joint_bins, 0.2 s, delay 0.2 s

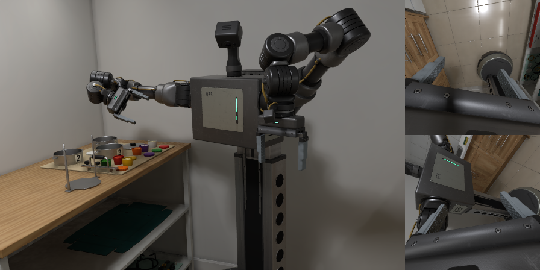R joints 99 78 -80 120 -54 74 -75, 321 -288 1149, -43 83 -35, 69 5 -72, 110. L joints -27 132 25 105 -70 33 130, 452 475 1083, 0 0 -100, 0 -100 0, 110. Torso joints 696. Base. Camera 1290 1008 1368, -70 -68 -21, -69 72 -4

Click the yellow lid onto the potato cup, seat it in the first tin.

127 149 130 132 120 135 148 255 128 128 128 128 128 128 128 255 128 128 128 128
